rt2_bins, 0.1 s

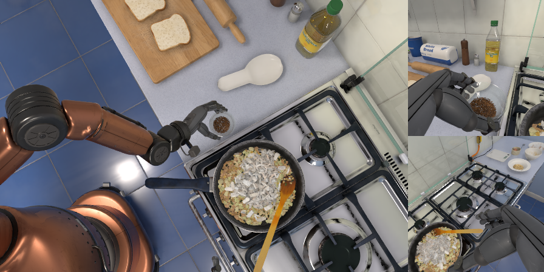R 499 -216 407, 56 50 -66, 29 -87 -41, 81, tips 13 -10 103, 18 89 104, 3 90 105, -11 90 102. L 666 97 163, 59 -46 -66, -67 -74 -8, 62, tips 12 -2 105, 17 -78 105, 3 -76 105, -10 -73 102. Camera 522 -67 1212, 8 15 -99, 87 -50 0

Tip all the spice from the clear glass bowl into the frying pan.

0 128 128 128 128 128 128 0 128 128 128 128 128 128 128 128 128 128 128 128 125 112 128 142 128 123 106 128 128 128 128 128 128 128 128 128 128 128 128
